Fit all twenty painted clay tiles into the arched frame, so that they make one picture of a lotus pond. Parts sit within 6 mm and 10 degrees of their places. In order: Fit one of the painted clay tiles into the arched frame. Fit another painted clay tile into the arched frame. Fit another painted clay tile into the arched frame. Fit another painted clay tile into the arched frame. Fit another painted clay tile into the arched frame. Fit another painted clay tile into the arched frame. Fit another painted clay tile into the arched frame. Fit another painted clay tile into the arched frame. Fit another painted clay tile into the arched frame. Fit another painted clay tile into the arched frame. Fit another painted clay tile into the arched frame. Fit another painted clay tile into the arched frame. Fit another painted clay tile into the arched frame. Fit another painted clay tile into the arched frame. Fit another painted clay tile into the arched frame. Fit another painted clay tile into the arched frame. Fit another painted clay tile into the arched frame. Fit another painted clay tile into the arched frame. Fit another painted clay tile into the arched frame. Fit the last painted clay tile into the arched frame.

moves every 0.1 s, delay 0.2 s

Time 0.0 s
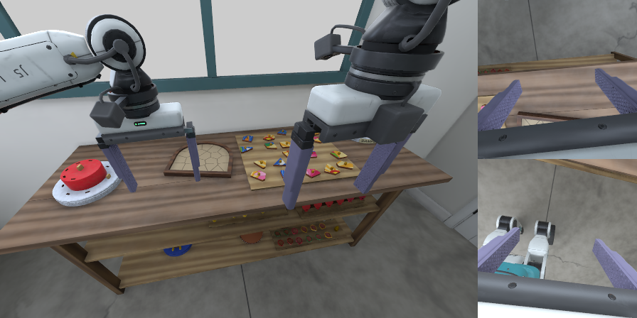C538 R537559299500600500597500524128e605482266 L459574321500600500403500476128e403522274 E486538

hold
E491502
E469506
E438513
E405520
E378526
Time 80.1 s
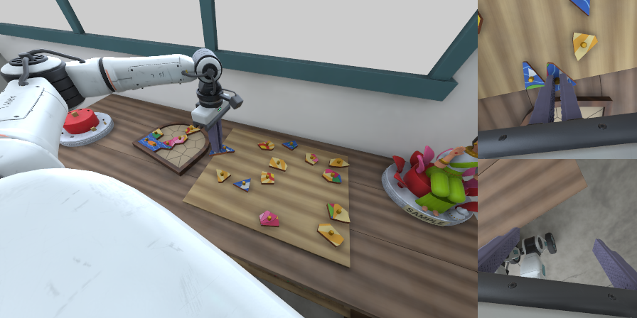C547 R611581228500600500549500413128e610514153 L482606361500600500456501410010e413537331 E536547

L449501508500495501500
L450503509500495501500
L452506509500495500500
L459507507500495500500
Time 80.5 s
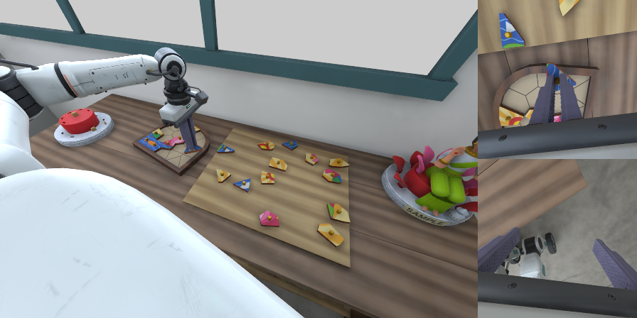C547 R611581228500600500549500413128e610514153 L457607365500600500463500407010e399537321 E536547

L469506505500495501500
L480504503500497501500
L489503502500498501500
L495502501
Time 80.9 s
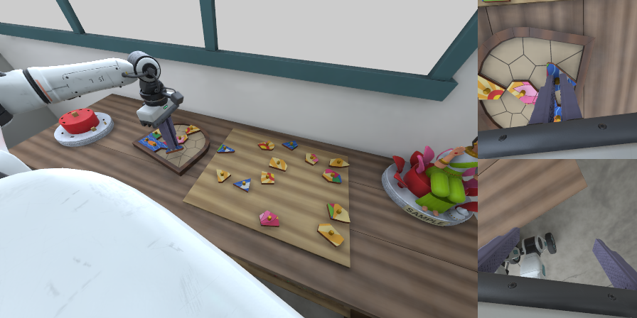C547 R611581228500600500549500413128e610514153 L441610368500600499470500405010e391537313 E536547

hold
hold
hold
L501505500
L501510499
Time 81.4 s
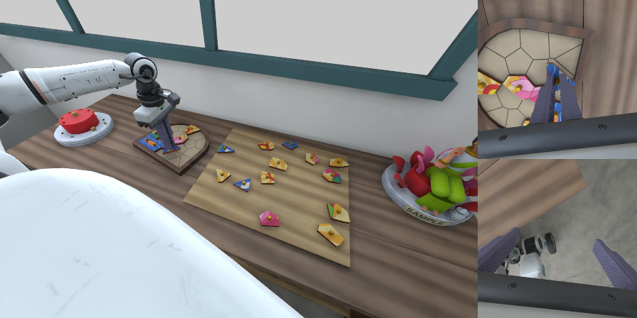C547 R611581228500600500549500413128e610514153 L439610368500600499471499404010e390537312 E536547

L500511500
L500510500
L500509500501500499500
L500507500
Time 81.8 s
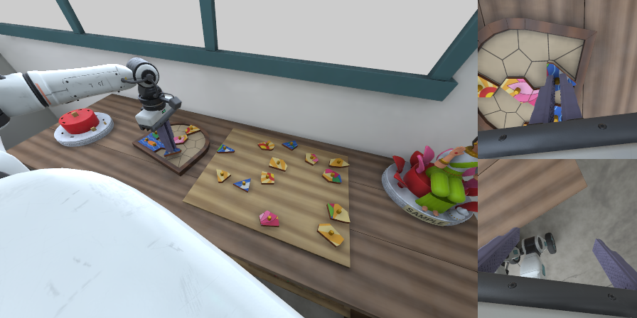C547 R611581228500600500549500413128e610514153 L439614368499600499471499404010e390537312 E536547

L500504499500500500500
L500503499
hold
hold
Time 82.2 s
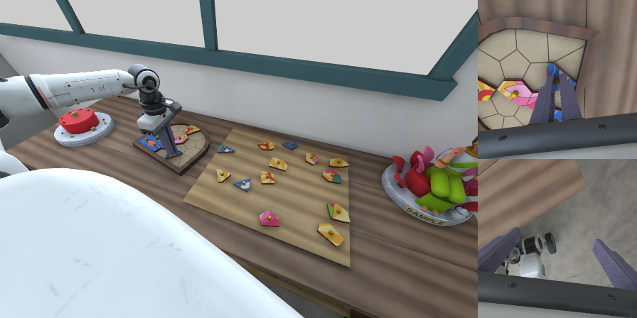C547 R611581228500600500549500413128e610514153 L439617368500600500471500404010e390538312 E536547

L500501500500500500514
hold
hold
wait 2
L500499500
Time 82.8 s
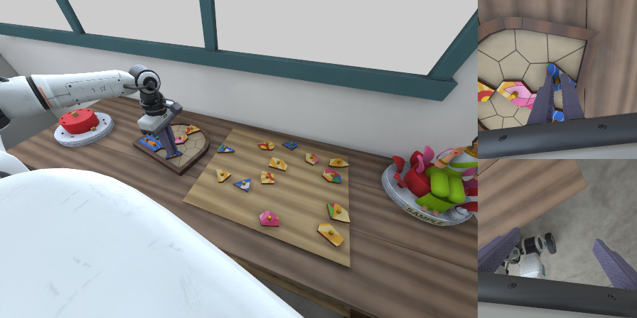C547 R611581228500600500549500413128e610514153 L439617368500600500471500404023e390538312 E536547

hold
hold
hold
L500493500
L500486500
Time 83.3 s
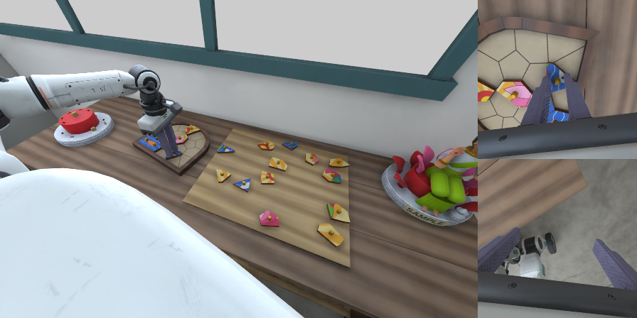C547 R611581228500600500549500413128e610514153 L439617368500600500471500404024e390538312 E536547

L504484497
L510486492
L519489486
L527492479
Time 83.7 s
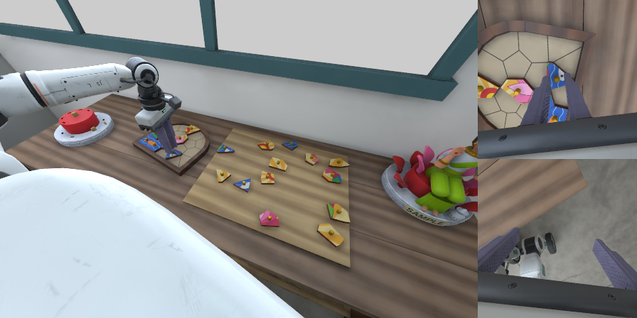C547 R611581228500600500549500413128e610514153 L440612367500600500471500404024e389537312 E536547

L536496473
L542500468
Re500500500 L544501466e515498515
L544500466
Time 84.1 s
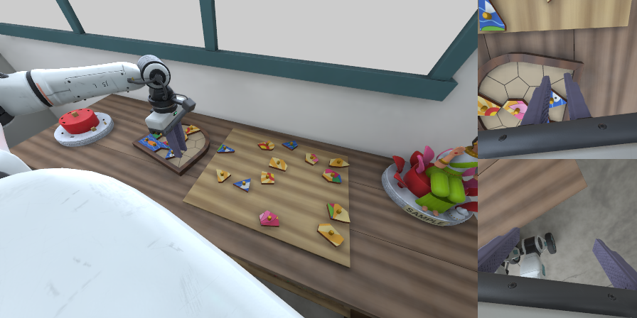C547 R611581228500600500549500413128e610514153 L453609357500600501471500404024e391537314 E536547

L544499467
L544500466
L544500467
L544500467e535499524
